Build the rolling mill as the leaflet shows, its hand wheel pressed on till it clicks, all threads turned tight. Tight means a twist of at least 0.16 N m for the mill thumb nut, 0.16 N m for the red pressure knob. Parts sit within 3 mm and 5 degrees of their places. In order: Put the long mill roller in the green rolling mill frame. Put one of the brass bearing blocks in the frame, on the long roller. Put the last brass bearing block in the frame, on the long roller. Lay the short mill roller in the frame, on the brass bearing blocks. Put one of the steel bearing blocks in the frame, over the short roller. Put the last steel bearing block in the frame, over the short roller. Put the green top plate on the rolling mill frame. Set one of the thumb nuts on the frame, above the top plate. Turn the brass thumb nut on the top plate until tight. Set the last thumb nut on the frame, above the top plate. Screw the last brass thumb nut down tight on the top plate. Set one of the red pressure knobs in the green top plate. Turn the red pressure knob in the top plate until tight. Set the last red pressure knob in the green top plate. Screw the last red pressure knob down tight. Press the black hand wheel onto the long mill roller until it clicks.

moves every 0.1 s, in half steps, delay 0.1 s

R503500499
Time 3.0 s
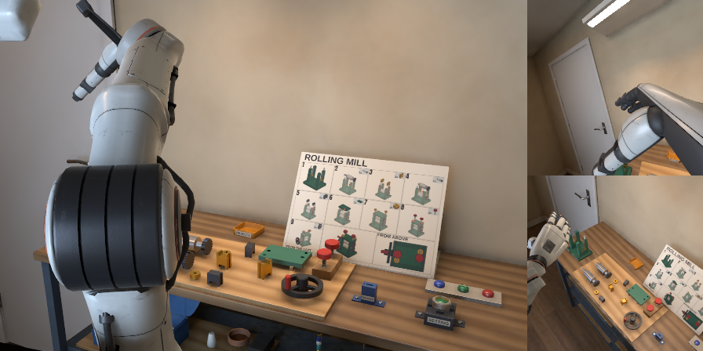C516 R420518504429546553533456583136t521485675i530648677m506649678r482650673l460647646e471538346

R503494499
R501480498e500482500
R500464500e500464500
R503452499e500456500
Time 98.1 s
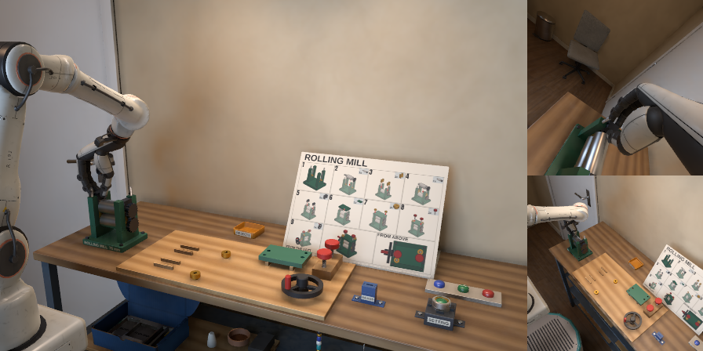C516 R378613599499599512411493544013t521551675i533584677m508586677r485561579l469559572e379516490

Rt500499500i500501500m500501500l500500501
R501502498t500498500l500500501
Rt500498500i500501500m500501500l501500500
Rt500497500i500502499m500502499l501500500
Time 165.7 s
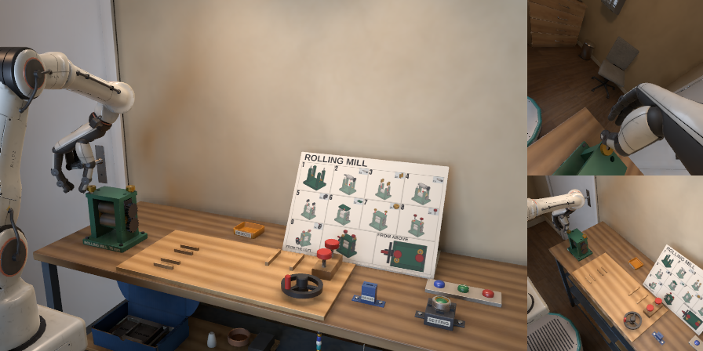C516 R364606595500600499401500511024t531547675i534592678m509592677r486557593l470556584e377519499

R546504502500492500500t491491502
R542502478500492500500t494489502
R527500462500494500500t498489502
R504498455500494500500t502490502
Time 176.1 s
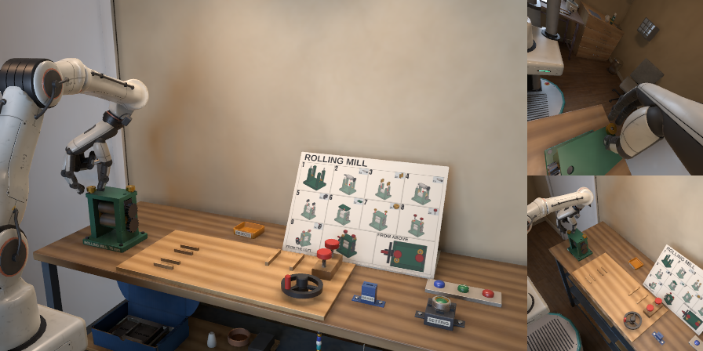C516 R374607593500600500404500473037t522537677i534595678m509595677r486557594l470556584e381525508

hold
Rt499506499i500496500m500496500
Rt499505500i500496501m500496501
Ri500496500m500496500
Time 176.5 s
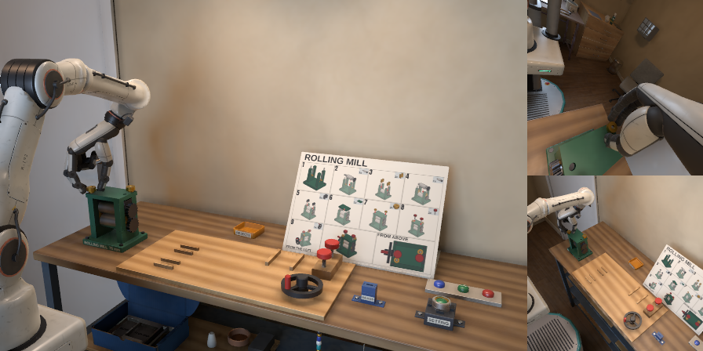C516 R375607593500600500404500473027t522543677i534590678m509591677r486557594l470556584e381525508

Rt500503500i500495500m500495500
Rt500501500i500494500m500495500
Rt500499500i500499500m500495500
Rt500505499i499498499m500499499r500500499
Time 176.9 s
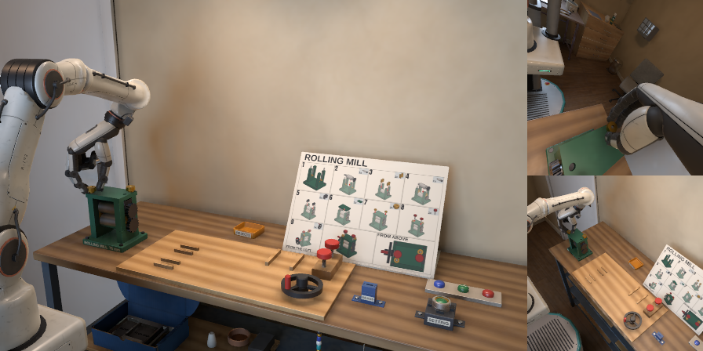C516 R375607593500600500404500473019t521545677i535585679m509585678r486557594l470556584e381525508

Rt501514496i498494497m500496497r500500496l500500497
Rt502521494i498490497m500493496l501500496
Rt502516495i499492497m500494497r500500496l501501496
Ri498491497r500500496l501501496
Rt502516495i498491497m500494497r500500496
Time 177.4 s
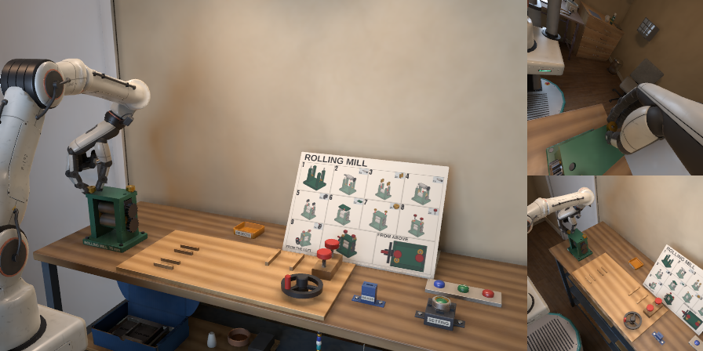C516 R375607593500600500404500473016t521548676i534585678m509584677r486557590l470556581e381525508

Rr500501496l500501497
Rm500493497r500501496l500501497
Rt501513496i499493498m500495498l500500498
Rt500504499i500498499m500498499r500499501l500499501
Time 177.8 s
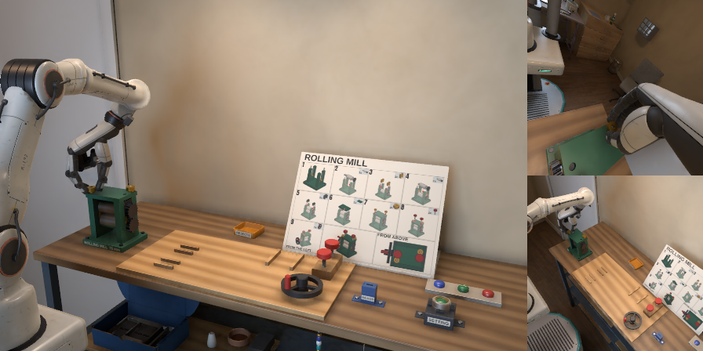C516 R375607593500600500404500473016t521548676i534585678m509584677r486558585l470557577e381525508

Rt500499500i500501500m500501500
Rt500499500i500502500m500501500
Rt500498500m500502500r500500501
Rt500498500i500502500m500503500
Rt500495500i500505500m500506500r500500502l501500501
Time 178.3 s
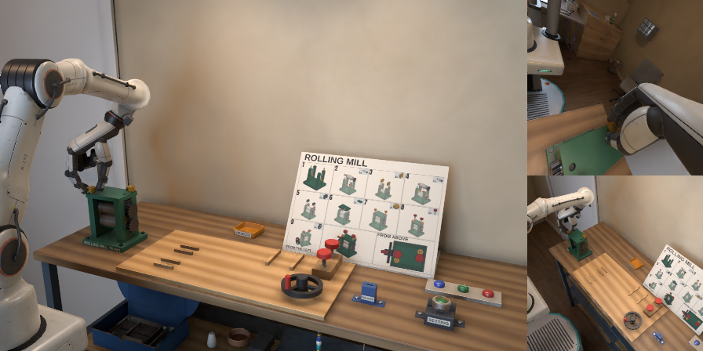C516 R375607593500600500404500473021t521545676i534587678m509586677r486557586l469556578e381525508

Rr500500503l501500502
Rr499501505l501499505
Rr499501505l500499505
R499498493r500500503l500500502
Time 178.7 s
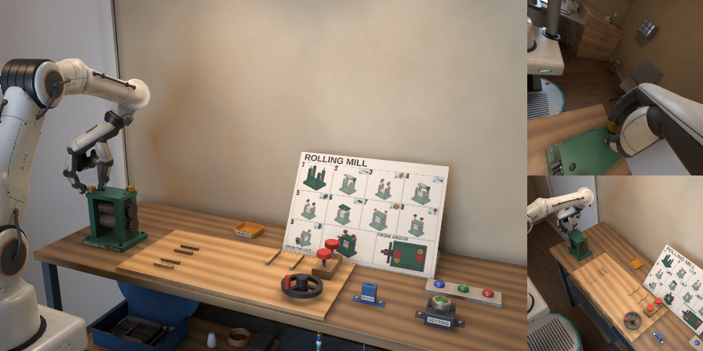C516 R375607593500600500404500473030t521541676i534592678m509592677r486557590l470556581e381525508

R490498475r500500502l500500502
R477500460
R466500464t501500500r500500501
R459500478m500501501r500500501
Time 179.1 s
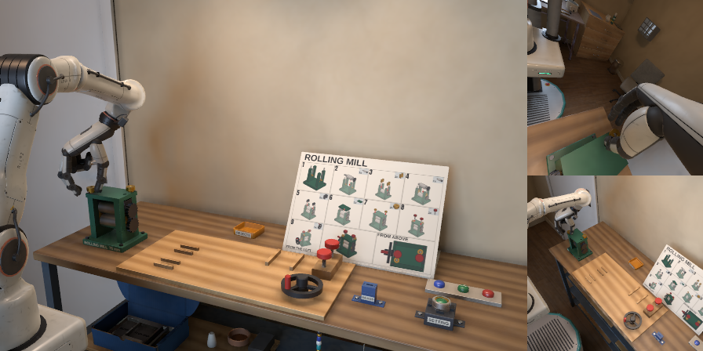C516 R372607588501600501404501473036t519535677i534592678m509592677r486557593l469555584e380522504

R456500503t502508499
R462500524t498511498
R481500540t493512498
R498500546t488512498
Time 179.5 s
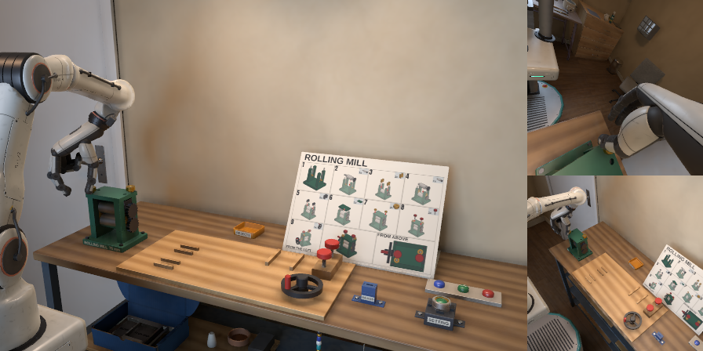C516 R365607589501600499403501475035t536536677i534592678m509593678r486557594l469555584e377522503

R519500540t485504500
R540502524t483493501
R546502496t489490502
R540502473t493487502
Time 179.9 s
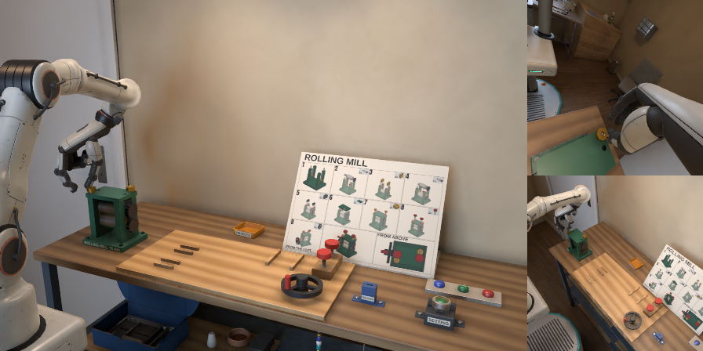C516 R369607596500600500404500474021t518551674i534592678m509593678r486557594l469555584e379525510

R521498457t499489502
R502498450t505493502
R477498460t509498502
R458500477t511503501
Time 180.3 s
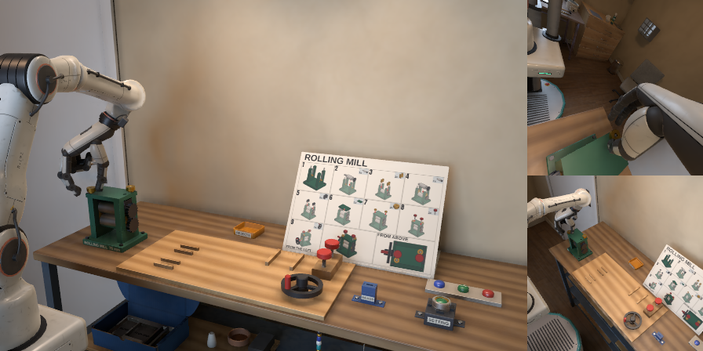C516 R372607588500600501404500473039t511532677i534592678m509593678r486557594l469555584e380522504

R452500503t510509499
R457500526t508517498
R471500542t503525497
R489500546t495532496
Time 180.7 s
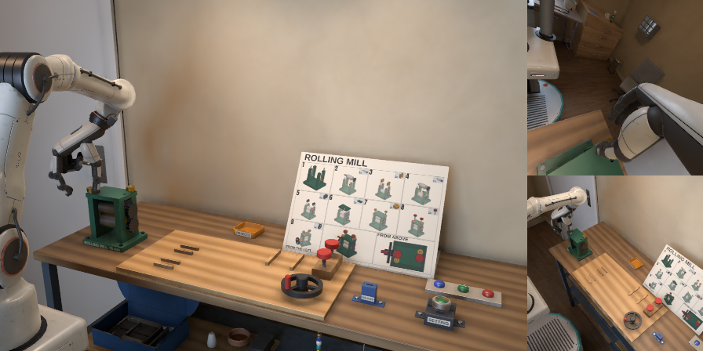C516 R366607590502600500403502474054t532517679i534592678m509593678r486557594l469555584e377521503

R510500540t488536495
R525500526t483536494
R529500500t480534493
R527500475t489527492
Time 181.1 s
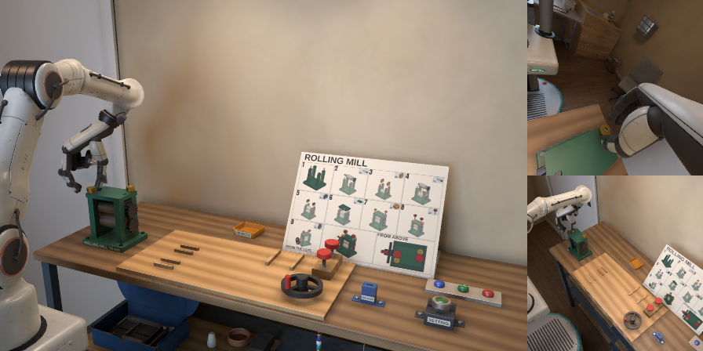C516 R371607596501600500403501474031t525540677i534592678m509593678r486557594l469555584e380526510

R515498474
Rt501514495
Rt506510497
Rt508508498
Rt510506499
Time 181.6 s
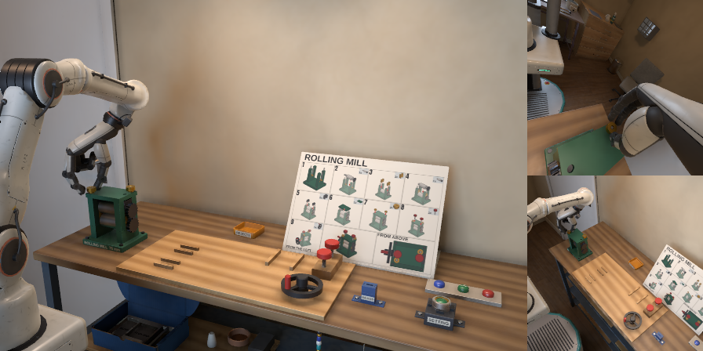C516 R374607593500600500404500473022t511550673i534592678m509593678r486557594l469555584e381525508

R491496500t512505499
R487498505500500500500t513504500
R484500506t513504500
R485500504t511504500
